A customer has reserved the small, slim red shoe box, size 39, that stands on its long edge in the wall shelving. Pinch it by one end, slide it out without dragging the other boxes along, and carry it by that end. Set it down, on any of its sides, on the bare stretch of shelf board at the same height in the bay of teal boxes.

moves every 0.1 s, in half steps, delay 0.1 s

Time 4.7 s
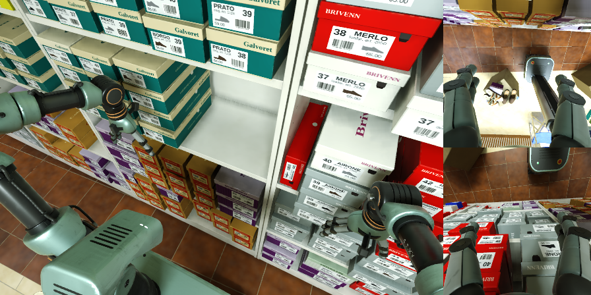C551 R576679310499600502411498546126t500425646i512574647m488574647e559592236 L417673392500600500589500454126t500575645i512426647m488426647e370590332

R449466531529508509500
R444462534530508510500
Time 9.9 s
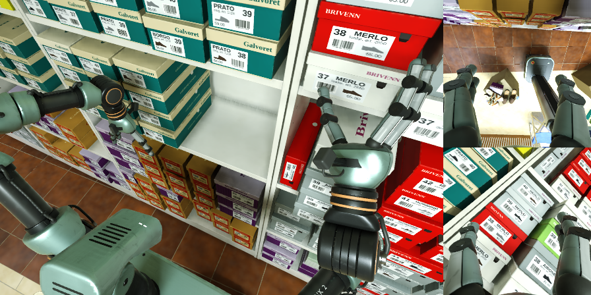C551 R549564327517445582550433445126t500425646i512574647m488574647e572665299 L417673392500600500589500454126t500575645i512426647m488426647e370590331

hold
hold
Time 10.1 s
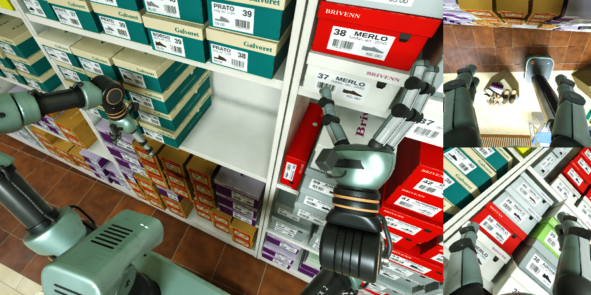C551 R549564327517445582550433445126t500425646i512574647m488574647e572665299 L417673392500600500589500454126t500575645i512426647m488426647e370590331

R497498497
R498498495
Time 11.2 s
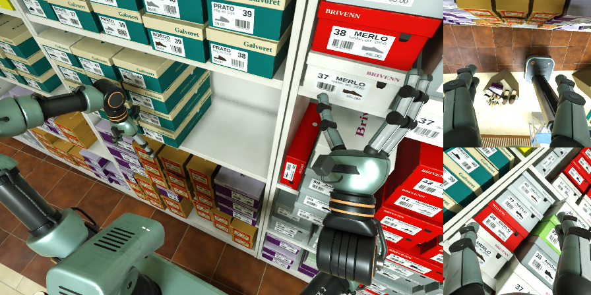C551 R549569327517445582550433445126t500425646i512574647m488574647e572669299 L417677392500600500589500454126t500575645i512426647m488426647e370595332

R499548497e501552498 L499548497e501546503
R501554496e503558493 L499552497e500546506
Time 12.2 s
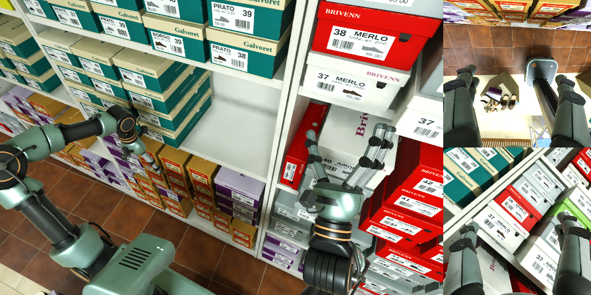C551 R549594327517445582550433445126t500425646i512574647m488574647e573694298 L417703392500600500589500454126t500575645i512426647m488426647e370619332

R499544497e499548502 L499544497e501544503
R499542497e499546502 L499542497e502542501
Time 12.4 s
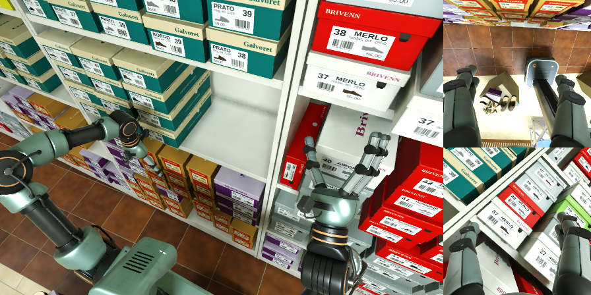C551 R549599327517445582550433445126t500425646i512574647m488574647e573699298 L417707392500600500589500454126t500575645i512426647m488426647e370624332

R499542497e500548500 L499542497e504542501
R501540498e499544502 L499538497e504542501
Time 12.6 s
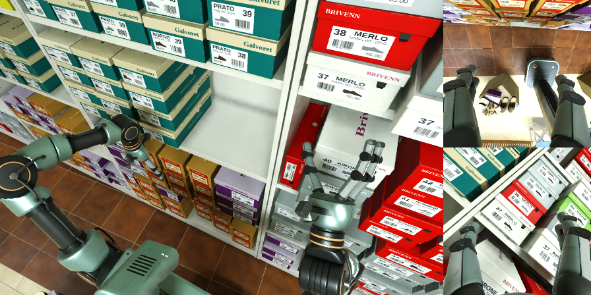C551 R549603327517445582550433445126t500425646i512574647m488574647e573704298 L417712392500600500589500454126t500575645i512426647m488426647e370628332

R501542498e499546502 L501540498e504544501
R500542496e499546502 L501542498e504544501
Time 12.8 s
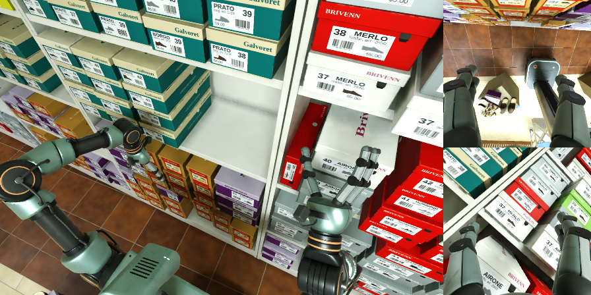C551 R549608327517445582550433445126t500425646i512574647m488574647e573708298 L417716392500600500589500454126t500575645i512426647m488426647e370633332

R500544496e500548500 L499546497e501544503
R499544497e499548502 L499544497e501544503
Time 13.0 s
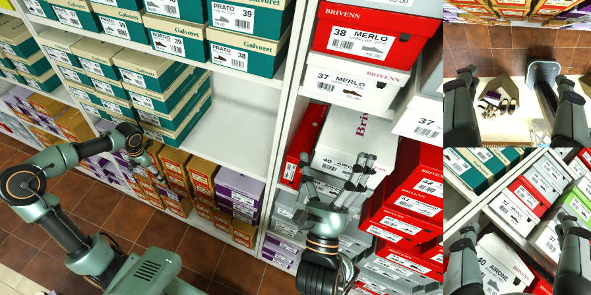C551 R549613327517445582550433445126t500425646i512574647m488574647e573713298 L417721392500600500589500454126t500575645i512426647m488426647e370637332

R499542497e497546501 L498542499e501542503
R499542497e499546502 L498542499e504542501
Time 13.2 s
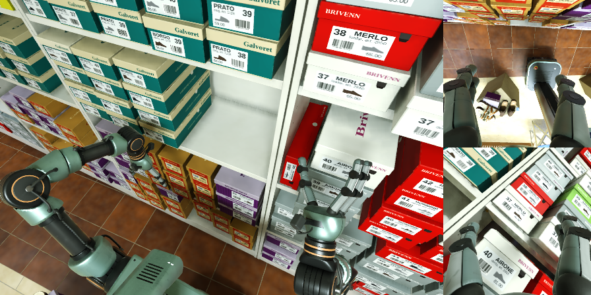C551 R549617327517445582550433445126t500425646i512574647m488574647e573718298 L417726392500600500589500454126t500575645i512426647m488426647e370642332

R499540497e499544502 L499538497e504542501
R499540497e499544502 L501540498e504540501
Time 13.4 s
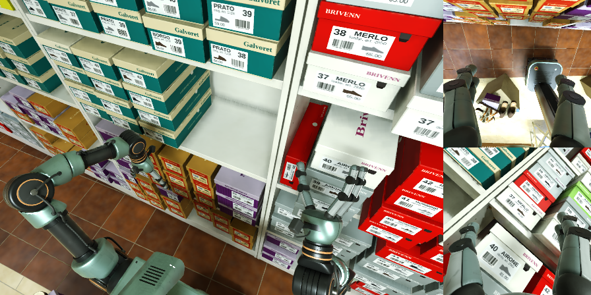C551 R549622327517445582550433445126t500425646i512574647m488574647e573722298 L417730392500600500589500454126t500575645i512426647m488426647e370647332

R500540496e500544500 L501540498e504540501
R501538496e499542504 L499538497e503542499
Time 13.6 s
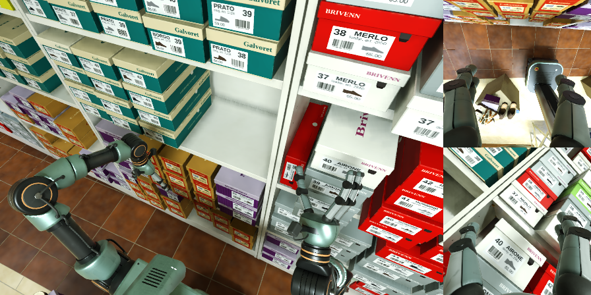C551 R549626327517445582550433445126t500425646i512574647m488574647e573727298 L417735392500600500589500454126t500575645i512426647m488426647e370651332

R501532498e494536510 L499530497e504542495
R499522497e494526510 L499522497e504530495
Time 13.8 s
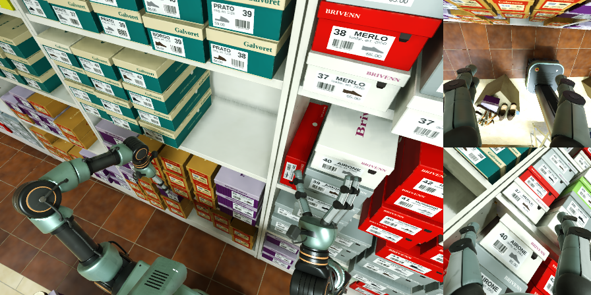C551 R549630327517445582550433445126t500425646i512574647m488574647e573730299 L417738392500600500589500454126t500575645i512426647m488426647e370655332

R497512497e496516505 L499512497e504516500
R500504496
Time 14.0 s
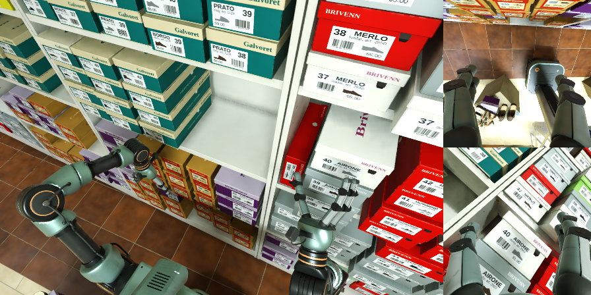C551 R549631327517445582550433445126t500425646i512574647m488574647e572732299 L417740392500600500589500454126t500575645i512426647m488426647e370657331

hold
L501500498
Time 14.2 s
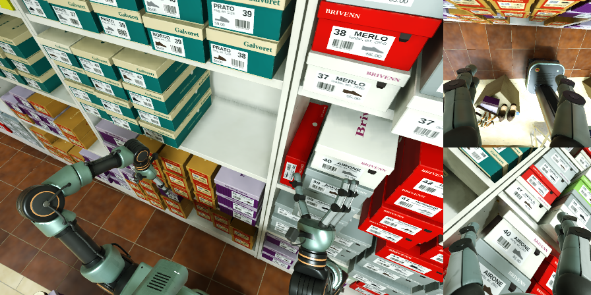C551 R549631326517445582550433445126t500425646i512574647m488574647e572732299 L417740392500600500589500454126t500575645i512426647m488426647e370657331

hold
hold
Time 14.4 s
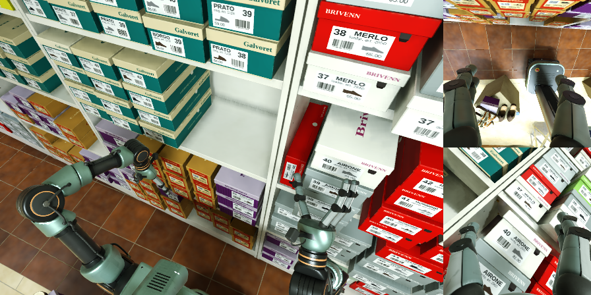C551 R549631327517445582550433445126t500425646i512574647m488574647e572732299 L417740392500600500589500454126t500575645i512426647m488426647e370657331

hold
R499506497e497510503 L499504497e501506503
R499514497e497518503 L499514497e501516503
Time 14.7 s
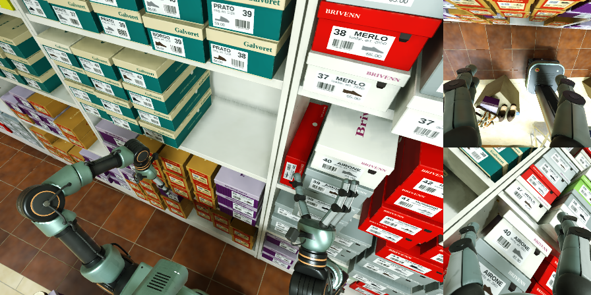C551 R549631327517445582550433445126t500425646i512574647m488574647e572732299 L417740392500600500589500454126t500575645i512426647m488426647e370658332

R501524498e497528501 L499524497e502524501
R501530498e499534502 L500532500e502532501
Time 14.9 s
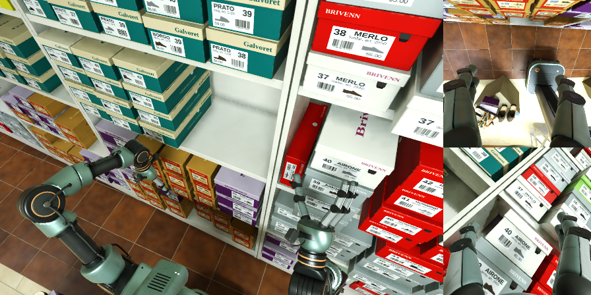C551 R549634327517445582550433445126t500425646i512574647m488574647e572735299 L417742392500600500589500454126t500575645i512426647m488426647e370660332

R501540498e500542500 L501538498e502540501
R499548497e501550498 L499546497e501546503
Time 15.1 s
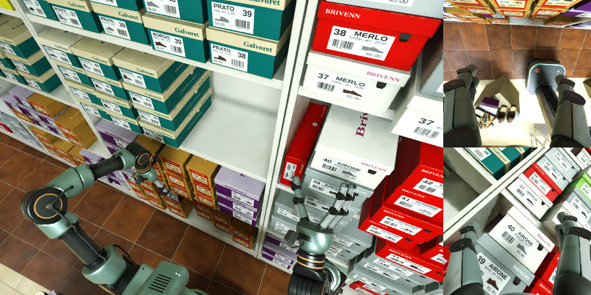C551 R549636327517445582550433445126t500425646i512574647m488574647e572737299 L417745392500600500589500454126t500575645i512426647m488426647e370662332

R499554497e503558493 L499554497e500548506
R500550496e503554493 L499552497e500546506
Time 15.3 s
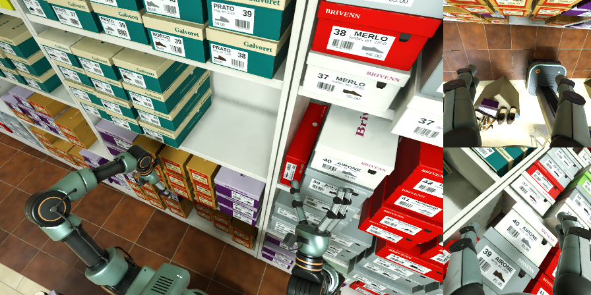C551 R549643327517445582550433445126t500425646i512574647m488574647e573745298 L417751392500600500589500454126t500575645i512426647m488426647e370670332

R500548496e501552496 L501548498e500546504
R499544497e499548502 L501542498e502544501
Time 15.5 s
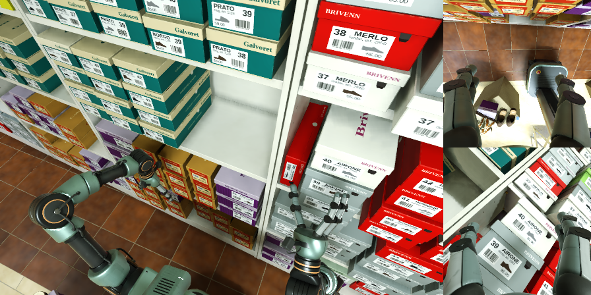C551 R549648327517445582550433445126t500425646i512574647m488574647e573750298 L417757392500600500589500454126t500575645i512426647m488426647e370675332

R499542497e497546501 L498540499e502542501
R499544497e500546500 L499544497e501544503
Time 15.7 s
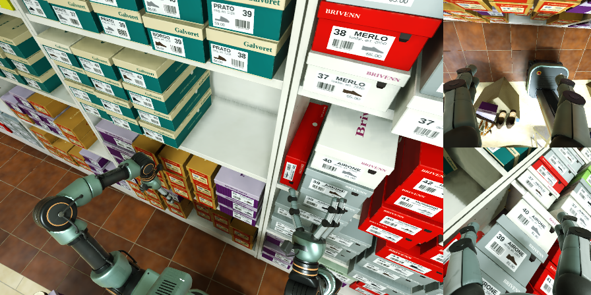C551 R549652327517445582550433445126t500425646i512574647m488574647e573753298 L417760392500600500589500454126t500575645i512426647m488426647e370677332

R499542497e499544502 L499542497e502544501
R501540498e499544502 L501540498e504542501
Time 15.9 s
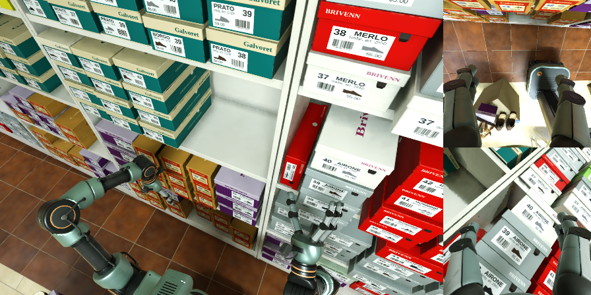C551 R549658327517445582550433445126t500425646i512574647m488574647e573760298 L417767392500600500589500454126t500575645i512426647m488426647e370684332

R501542498e500546500 L500542500e501544503
R499542497e499544502 L498542499e501542503
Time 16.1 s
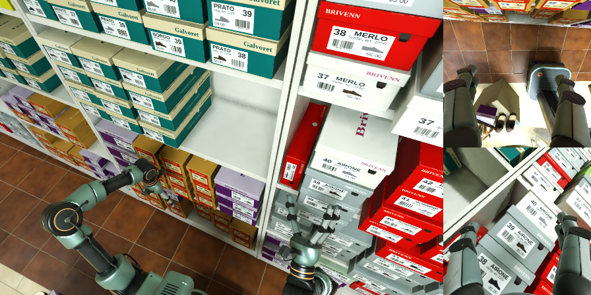C551 R549662327517445582550433445126t500425646i512574647m488574647e573764298 L417771392500600500589500454126t500575645i512426647m488426647e370688332

R499540497e497544501 L499540497e502542501
R499540497e499544502 L499540497e502542501
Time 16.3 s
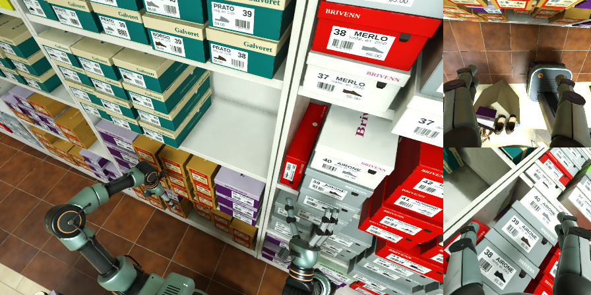C551 R549667327517445582550433445126t500425646i512574647m488574647e573769298 L417776392500600500589500454126t500575645i512426647m488426647e370693332

R500540496e499542502 L501540498e502542501
R499542497e499546502 L501542498e502544501
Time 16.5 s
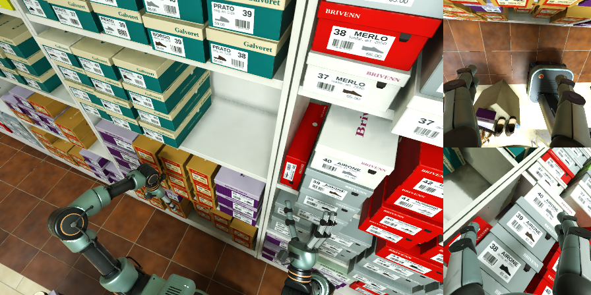C551 R549671327517445582550433445126t500425646i512574647m488574647e573773298 L417780392500600500589500454126t500575645i512426647m488426647e370697332

R501542498e499546502 L501542498e502544501
R501544498e500548500 L498544499e501544503
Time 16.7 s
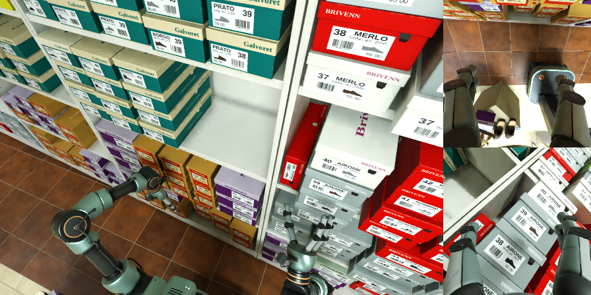C551 R549676327517445582550433445126t500425646i512574647m488574647e573778298 L417784392500600500589500454126t500575645i512426647m488426647e370702332

R499544497e500548500 L498544499e501544503
R499540497e499544502 L499540497e502542501
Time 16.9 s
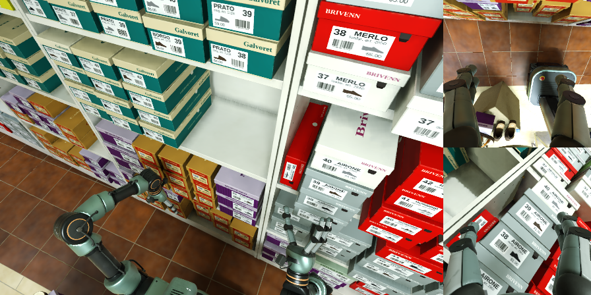C551 R549680327517445582550433445126t500425646i512574647m488574647e573780298 L417788392500600500589500454126t500575645i512426647m488426647e370704332

R499540497e499544502 L501540498e502542501
R499542497e500546500 L501542498e502542501
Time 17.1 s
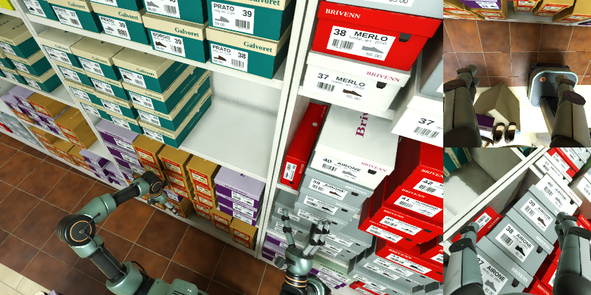C551 R549685327517445582550433445126t500425646i512574647m488574647e573787298 L417794392500600500589500454126t500575645i512426647m488426647e370711332

R499544497e500546500 L500542500e501542503
R501540498e500544500 L499540497e502542501
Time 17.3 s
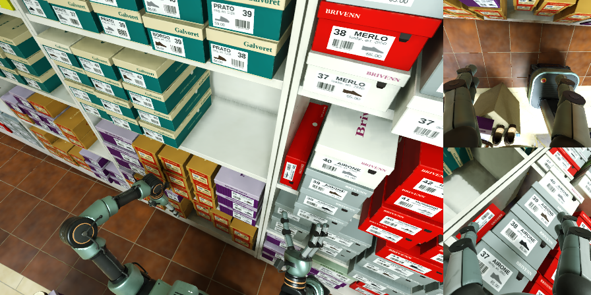C551 R549690327517445582550433445126t500425646i512574647m488574647e573792298 L417798392500600500589500454126t500575645i512426647m488426647e370716332

R501538498e499540504 L499536497e503542499
R499532497e494534509 L499532497e503540497
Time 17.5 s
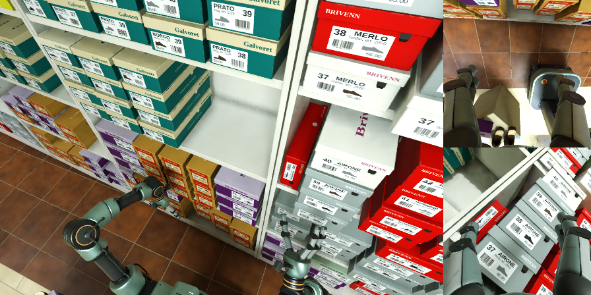C551 R549694327517445582550433445126t500425646i512574647m488574647e573796298 L417803392500600500589500454126t500575645i512426647m488426647e370720332

R499524497e494526510 L500524500e503532497
R499514497e496518505 L500514500e503520499
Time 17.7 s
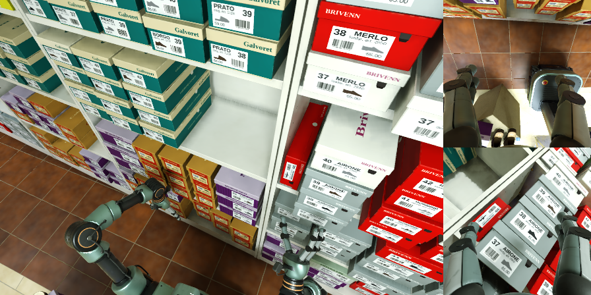C551 R549698327517445582550433445126t500425646i512574647m488574647e572799299 L417806392500600500589500454126t500575645i512426647m488426647e370724332

hold
hold
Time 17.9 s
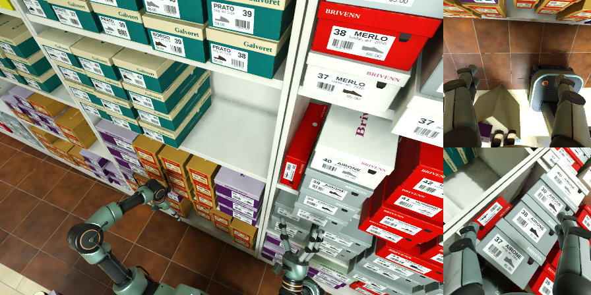C551 R549699327517445582550433445126t500425646i512574647m488574647e572799299 L417807392500600500589500454126t500575645i512426647m488426647e370725331

hold
hold
hold
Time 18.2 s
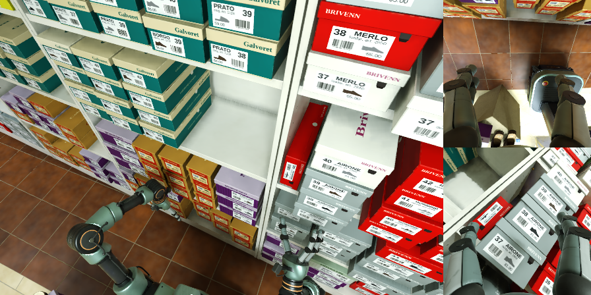C551 R549699327517445582550433445126t500425646i512574647m488574647e572799299 L417807392500600500589500454126t500575645i512426647m488426647e370725332

R505468487503506514500
R507436481505510530500 L499500497
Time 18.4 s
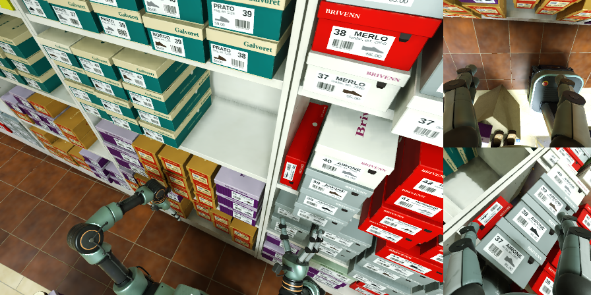C551 R550697326520445581551435444126t500425646i512574647m488574647e570797302 L417807392500600500589500454126t500575645i512426647m488426647e370725332

R492426488500508537500
R479430498494504536500
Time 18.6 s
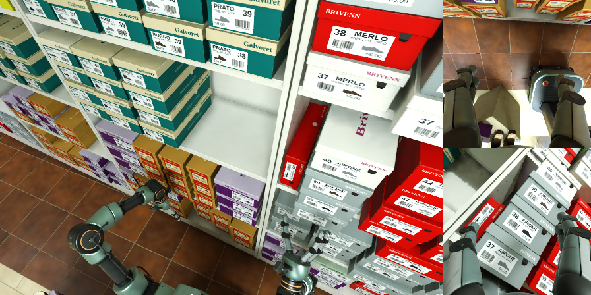C551 R550689325529448580558443442126t500425646i512574647m488574647e559785312 L417807392500600500589500454126t500575645i512426647m488426647e370725332

R461436512486498535500
R443438525480496533500 L501498498
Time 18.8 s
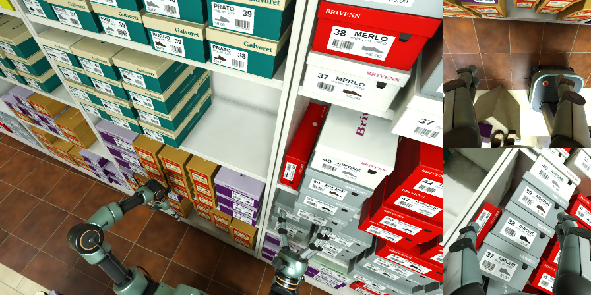C551 R548684325534453581563447443126t500425646i512574647m488574647e553779315 L417807392500600500589500454126t500575645i512426647m488426647e370725332

R429440536474496526500
R423442547470496522500
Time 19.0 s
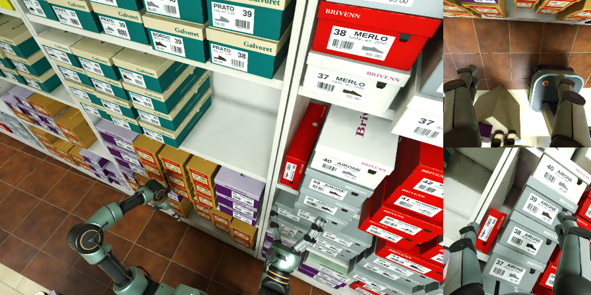C551 R540677330537467587571450450126t500425646i512574647m488574647e535762319 L417808392500600500589500454126t500575645i512426647m488426647e370725332

R422446560467498519500
R429454571467502517500
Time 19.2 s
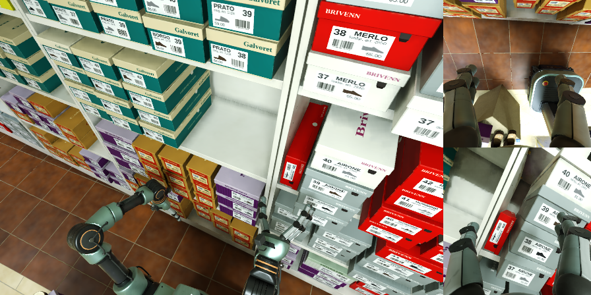C551 R531671337538481590575450457126t500425646i512574647m488574647e525752317 L417807392500600500589500454126t500575645i512426647m488426647e370725332

R448466581471504514500
R468474586471506512500
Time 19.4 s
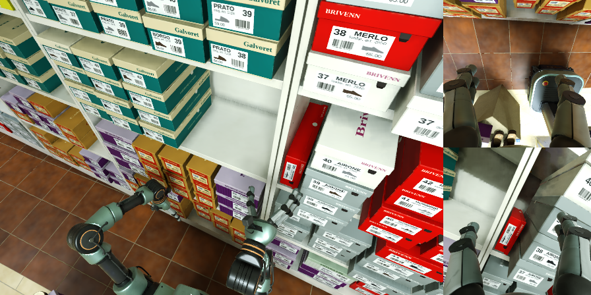C551 R526668343540491591577450461126t500425646i512574647m488574647e521748315 L416808392500600500589500454126t500575645i512426647m488426647e370725332

R494488590473506513500
R512498595476506516500
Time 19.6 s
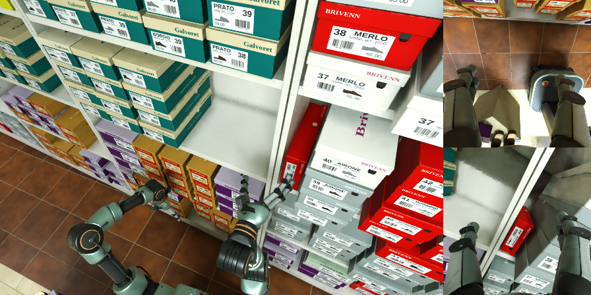C551 R524666355543505590579449465126t500425646i512574647m488574647e515740310 L417808392500600500589500454126t500575645i512426647m488426647e370725332

R531512594479504520500
R547524592482502523500
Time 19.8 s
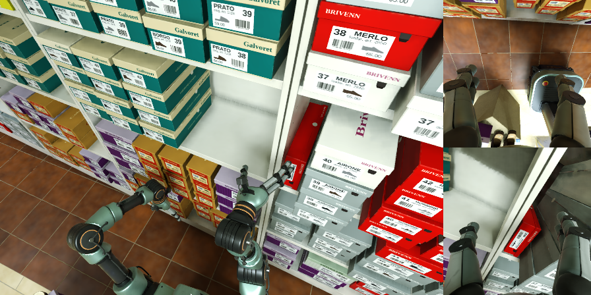C551 R526668365544516588581452467126t500425646i512574647m488574647e514736306 L417808392500600500589500454126t500575645i512426647m488426647e370725332

R544524567488502519500
R525512529
